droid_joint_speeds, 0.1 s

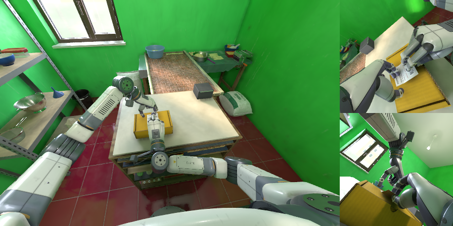R joints 30 18 -76 110 -61 -79 81, 524 21 104, 87 1 -50, 50 2 87, 4, tips 15 39 124, 23 58 124, 7 58 124, -10 43 56, -22 42 51. L joints 59 19 -48 80 71 -86 -36, 586 46 99, 0 13 -99, -14 98 13, 37, tips 15 -21 124, 25 -72 125, 7 -73 125, -10 -40 66, -22 -39 60. Torso joints 719. Base. Head -9 46. Camera 128 -12 572, 69 -10 -72, -15 -99 0

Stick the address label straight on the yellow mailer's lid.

[-0.03, 0.00, -0.01, 0.06, -0.03, -0.04, -0.05, 0.81, 0.001, -0.028, 0.006, 0.000, 0.000, 0.000, 0.000, 0.000, 0.000, 0.000, 0.000, 0.000, 0.000, -0.001, 0.011, 0.03, -0.02, 0.00, -0.08, 0.01, 0.01, -0.06, 0.59, 0.000, 0.000, 0.000, 0.001, -0.010, 0.001, 0.000, 0.000, 0.000, 0.000, 0.000, 0.000, 0.000, 0.000, 0.000, 0.000, 0.000, 0.000, 0.00, 0.00, 0.00]
